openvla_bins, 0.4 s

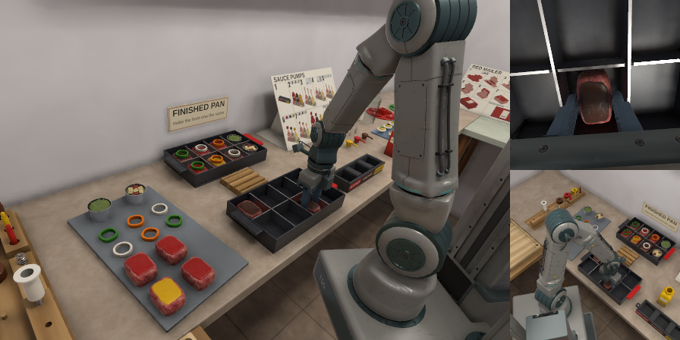R 160 97 899, -12 84 53, 71 -30 63, 42. Base. Camera 578, 12 -84 -53

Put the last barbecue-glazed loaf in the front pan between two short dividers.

128 128 128 128 128 128 127 128 128 128
